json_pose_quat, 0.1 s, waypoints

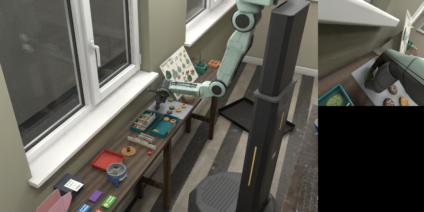R 620 -6 27, 17 12 -98, 54 -84 0, 16, tips 20 32 148, 20 82 149, 8 52 87, -13 49 78. Camera -584 1530 1321, 51 -66 -55, -79 -61 -1
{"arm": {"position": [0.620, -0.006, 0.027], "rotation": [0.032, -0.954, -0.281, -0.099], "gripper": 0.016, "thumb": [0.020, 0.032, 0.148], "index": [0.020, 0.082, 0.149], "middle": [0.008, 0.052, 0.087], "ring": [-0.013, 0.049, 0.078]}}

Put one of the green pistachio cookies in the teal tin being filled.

{"arm": {"position": [0.620, -0.006, 0.032], "rotation": [0.031, -0.954, -0.281, -0.100], "gripper": 0.002, "thumb": [0.020, 0.039, 0.148], "index": [0.021, 0.077, 0.148], "middle": [0.008, 0.052, 0.083], "ring": [-0.013, 0.049, 0.074]}}
